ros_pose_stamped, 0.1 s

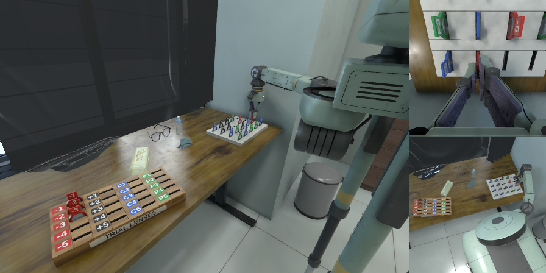R 579 -533 65, 0 0 -100, 99 -11 0, 3. Base. Camera 237 523 451, 49 -75 -44, -83 -55 2
pose: {position: {x: 0.5793, y: -0.5327, z: 0.0649}, orientation: {x: 0.744, y: 0.668, z: 0.001, w: 0.000}}
gripper: {position: 0.0027}
base: {forward: 0.0000, left: 0.0000, turn_left: 0.000}

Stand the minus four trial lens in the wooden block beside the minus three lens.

pose: {position: {x: 0.5804, y: -0.5292, z: 0.0980}, orientation: {x: 0.744, y: 0.668, z: 0.001, w: 0.001}}
gripper: {position: 0.0000}
